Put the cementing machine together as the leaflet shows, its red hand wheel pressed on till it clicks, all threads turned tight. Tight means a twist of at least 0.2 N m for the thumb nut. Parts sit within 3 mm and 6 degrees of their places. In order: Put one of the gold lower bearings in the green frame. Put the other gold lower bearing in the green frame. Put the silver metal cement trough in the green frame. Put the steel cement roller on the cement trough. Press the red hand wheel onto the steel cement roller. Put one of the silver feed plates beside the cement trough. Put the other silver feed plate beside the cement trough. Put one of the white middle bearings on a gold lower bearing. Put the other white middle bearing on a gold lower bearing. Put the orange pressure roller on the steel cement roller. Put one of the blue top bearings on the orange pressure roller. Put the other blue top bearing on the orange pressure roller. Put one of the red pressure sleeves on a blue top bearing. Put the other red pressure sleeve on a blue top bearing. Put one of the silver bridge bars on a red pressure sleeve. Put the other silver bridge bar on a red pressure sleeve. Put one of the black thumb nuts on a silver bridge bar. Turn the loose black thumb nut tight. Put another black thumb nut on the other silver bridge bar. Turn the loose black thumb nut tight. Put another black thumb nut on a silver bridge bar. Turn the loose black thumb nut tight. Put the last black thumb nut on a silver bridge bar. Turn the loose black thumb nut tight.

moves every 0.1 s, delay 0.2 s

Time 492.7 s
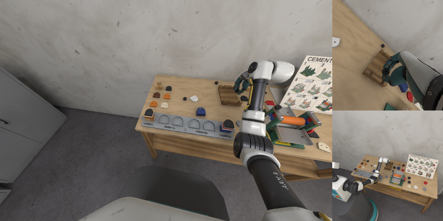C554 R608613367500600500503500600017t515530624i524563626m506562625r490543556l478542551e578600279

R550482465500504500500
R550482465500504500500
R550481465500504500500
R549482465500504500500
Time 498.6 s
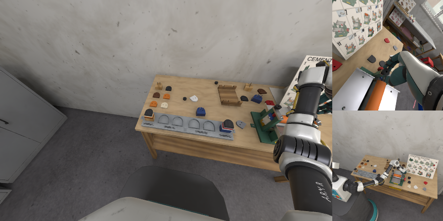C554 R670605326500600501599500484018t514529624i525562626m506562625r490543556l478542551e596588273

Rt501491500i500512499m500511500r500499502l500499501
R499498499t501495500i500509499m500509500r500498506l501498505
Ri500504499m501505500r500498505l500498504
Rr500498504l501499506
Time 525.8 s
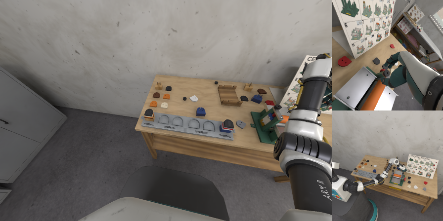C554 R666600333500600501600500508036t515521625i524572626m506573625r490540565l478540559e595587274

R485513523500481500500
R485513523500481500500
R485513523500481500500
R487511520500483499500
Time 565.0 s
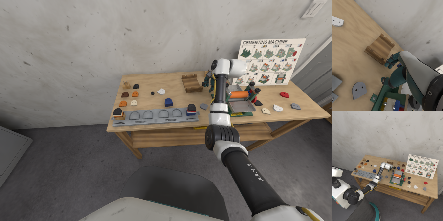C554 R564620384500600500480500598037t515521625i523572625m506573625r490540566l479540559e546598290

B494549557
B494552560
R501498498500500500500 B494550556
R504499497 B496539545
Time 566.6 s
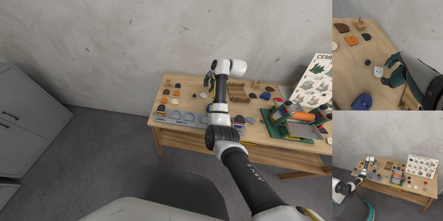C554 R564620384500600500480500598037t515521625i523572625m506573625r490540566l479540559e548598290

R476506506501483500500
R477506506501484500500
R479506505500485500500
R482504505500487500500
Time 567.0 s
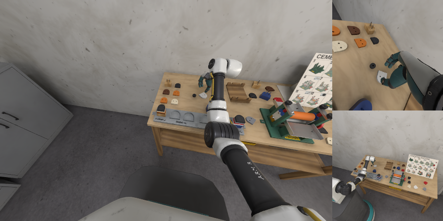C554 R556623386500600500459500591040t515519625i524574625m506575625r490540566l479540559e546594292

R486504503500490500500
R491501502501494500500
R495500500
hold
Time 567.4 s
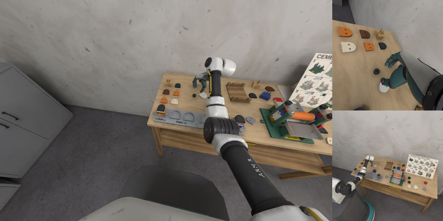C554 R550626388500600500445500584041t515519625i524574625m506575625r490540566l479540559e545590294

R499498499500500500500
hold
hold
hold
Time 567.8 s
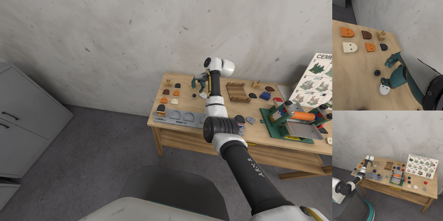C554 R549626388500600500444500583041t515519625i524574625m506575625r490540566l479540559e545590294

R496512499
R493526499500500499500
R492533499
R495527500
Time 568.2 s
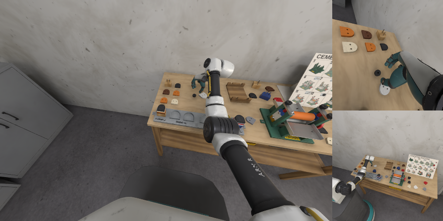C554 R548630389500600500444500583041t515519625i524574625m506575625r490540566l479540559e545591294

R498520499
R499514498
R500507499
R499502499
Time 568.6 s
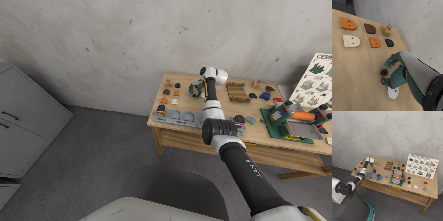C554 R548640389500600500444500583041t515519625i524574625m506575625r490540566l479540559e544593293

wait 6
R498498499
hold
hold
hold
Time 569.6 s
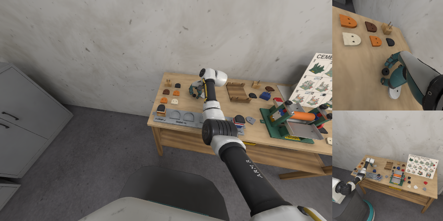C554 R547641389500600500444500583041t515519625i524574625m506575625r490540566l479540559e544593293

Rt500507500i500494500m500494500
Rt500513500i500488500m500488500
Rt500513500i500488500m500488500
Ri500491500m500492500
Rt501505498i500498499m500498498
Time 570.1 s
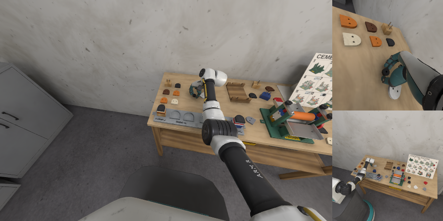C554 R547641389500600500444500583021t515529625i524565626m506565626r490540566l479540559e544593293

Rt501510496i499497498m500497497r500500497l500500498
Rt502515495i499495498m500495497
Rt501513496r500500497l501500497
Ri499493498m500494498r500500497
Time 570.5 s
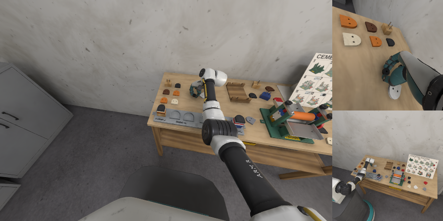C554 R547641389500600500444500583019t515531624i524564625m506564625r490540564l479540558e544593293

Rl501501498
Rr500500497l500500498
Rr500500497l500500498
R499493499
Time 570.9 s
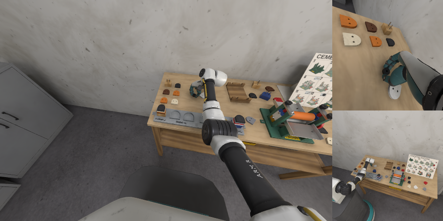C554 R547641389500600500444500583018t515531624i524564625m507564625r490540561l479540555e544593293

R499483499r500501497l500501498
R501471498
R506462495
R517461488r500501499l500501498
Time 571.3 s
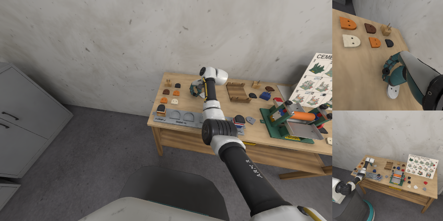C554 R548636389500600500444500583018t515531624i524564625m507564625r490541558l479541553e544593293

R531468479
R543476472
R548481469r499501499
R549482469
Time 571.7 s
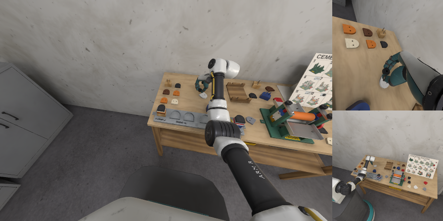C554 R558623382501600501444500583018t515531624i524564625m507564625r490542557l478542551e550596291

R549483468
R548483469
R548483469
R549482469
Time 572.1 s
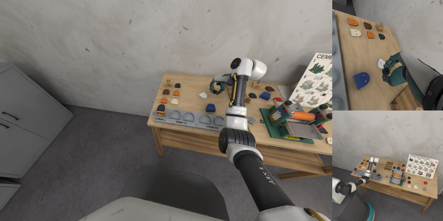C554 R577617370501600501444500583018t515531624i524564625m507564625r490542556l478542551e564600285

R549482469
R548482469
R548482469
R548482469
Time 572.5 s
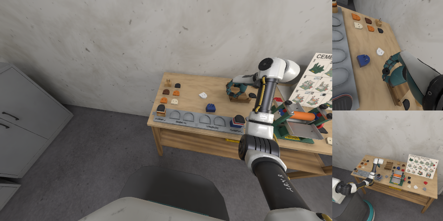C554 R596611359501600500444500583018t515531624i524564625m507564625r490542556l478542551e581599277

R548483469
R549483469
R549483469
R548482470
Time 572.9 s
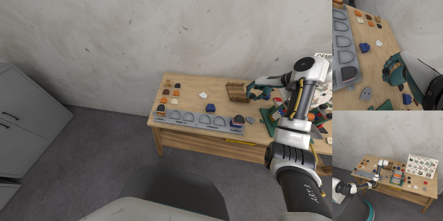C554 R615605347501600500444500583018t515531624i524564625m507564625r490542556l478542551e596594268

R547481469500499500500
R547482469
R547482470
R541488474
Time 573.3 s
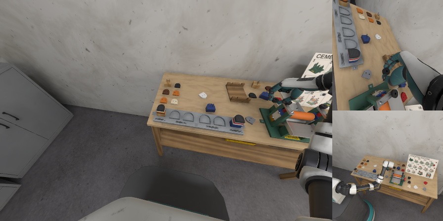C554 R633599336500600500444500583018t515531624i524564625m507564625r490542556l478542551e608585260

R531497479
R519507486
R508512493
R501511498
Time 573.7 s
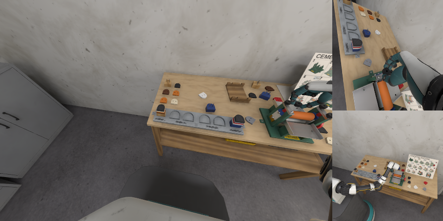C554 R647597328500600500444500583018t515531624i524564625m507564625r490542556l478542551e613579256

R498506499
hold
hold
hold
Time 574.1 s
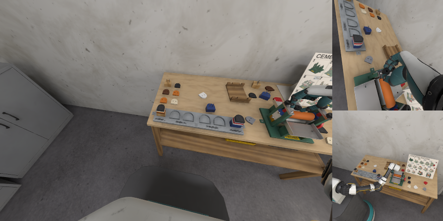C554 R647601327500600500443500583018t515531624i524564625m507564625r490542556l478542551e613580255

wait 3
R499499498499500501500
R499500498498500503500
R499501498498500504500
R498502498499500503500
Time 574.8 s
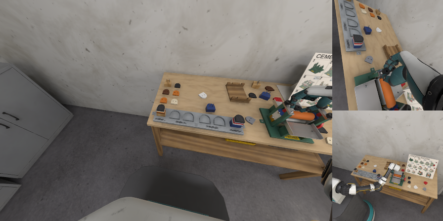C554 R648601327499600499444500583018t515531624i524564625m507564625r490542556l478542551e612580256

R498503498
R498504498
R498503498
R498503499
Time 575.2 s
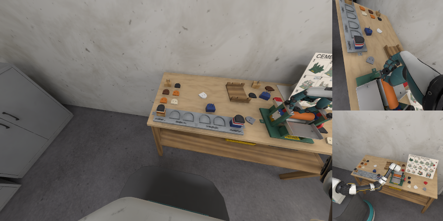C554 R647603327496600498444499583018t515531624i524564625m507564625r490542556l478542551e612580256

R499503499
R498504499
R498503499
hold
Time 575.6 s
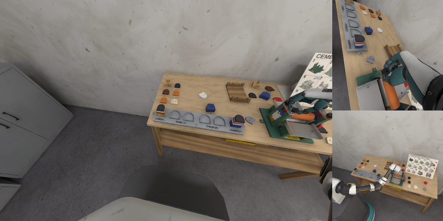C554 R647605327496600498444499583018t515531624i524564625m507564625r490542556l478542551e612581256

hold
R500500498500514500500
R500500498499529500500
R499500497500542500500
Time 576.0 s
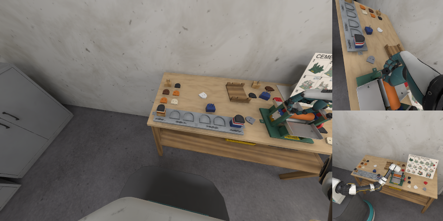C554 R648605327496600498448499585018t515531624i524564625m507564624r490542556l478542551e613582254

R499500497500547500500
R498500498500550500500
R498500498500551500500i498492498r500501500
R498500498500552500500
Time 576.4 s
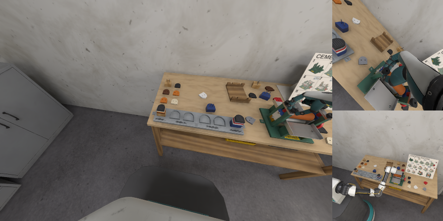C553 R647605327495600500503500600018t515532624i524564625m507564625r490542556l478542551e616587237

R498500498500554500500
R498500499500556499500
R497500499500545499500
R497500499500525499500
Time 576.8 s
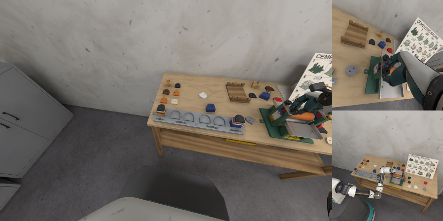C553 R647605327496600504567500574018t515531624i524564625m507564624r490543556l478542551e610597240

hold
Rt503511498
R499500498
R499498499500500500500
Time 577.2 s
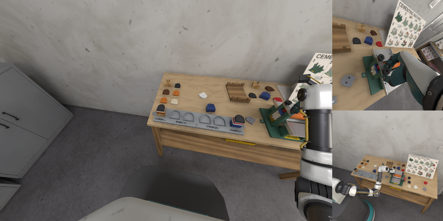C554 R647605326498600505581499558018t515531624i524564625m506564625r490543556l478542551e604601246

hold
hold
hold
R499498499
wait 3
Rt501510497m500496499
Rt501505499i499497499m500498500
Rt500499500i500501500m500501500
Rt500497500i500503500m500502500
Rt500495500i500504500m500504500
Rt500491500i500508500m500508500r500499502l500499501
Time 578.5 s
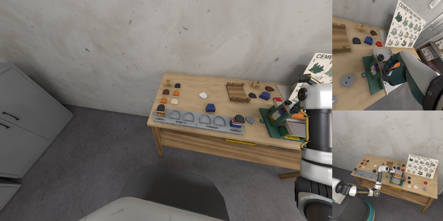C554 R647605326498600505581499558020t515530624i524565625m506565625r490543556l478542551e605601246

Rr500498506l500498505
Rt500495500i500503500m500504500r500499504l500498504
Rr500497504l500500505
R494497497498500499500r500498504l501499504
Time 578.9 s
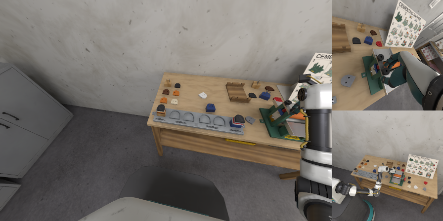C554 R647605326498600505581499558036t515522624i524573625m506572625r490541560l478540553e604601246

R488496494495500498500l501499504
R491496488
R499497483r500501502
R504498480
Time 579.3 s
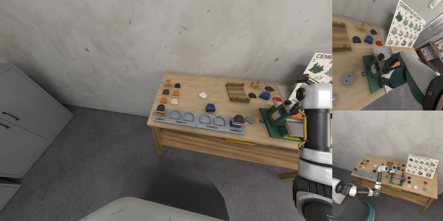C554 R645605325500600501581500558039t515521624i524575626m506574626r490539564l479539559e603602247

R502498481i498491499m500498500
R494498487i498488499
R486498494i498488499
R481498502i499490499
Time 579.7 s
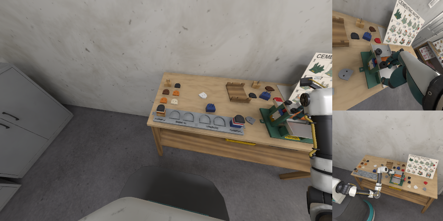C554 R646605319500600500581500558040t515521624i524578626m506573625r490540566l479539559e609598236

R478498510i500492499
R480498518i501496499
R485500522i502502500
R492500524i501505501
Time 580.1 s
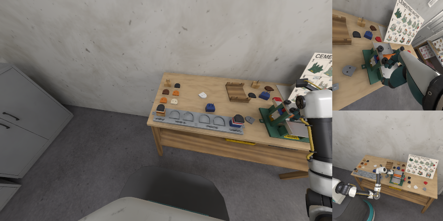C553 R640604320500600501582500558033t515521624i522566625m506572625r490540566l479539559e604603243

R499501522i501506501m502509502
R507502515m501511503
R511502505499500500500m501512503
R515501494i500501500m500511503
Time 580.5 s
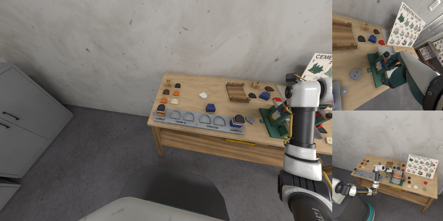C553 R638604328500600501582500558032t515521624i524571625m506566623r490540566l479539559e598605254

R516499486m500508502
R516499479
R513499477m498498500
R508498478m499495499
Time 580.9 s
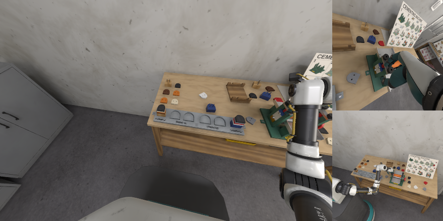C554 R643605325500600500581500558041t515521624i524572625m508581627r490540566l479539559e602602247

R502498481i498492499m499494499
R493498487i498490499m500494499
R486498493i498489499
R481499502i499490499
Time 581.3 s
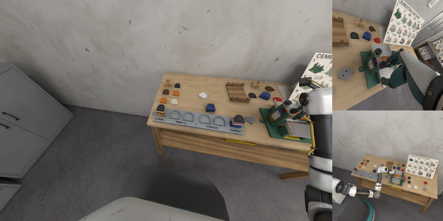C554 R646605319500600500582500558041t515521624i524578626m506575626r490540566l479539559e608599237

R479499510i500491499
R480499518
R485499522i501502500
R492499524i501505501
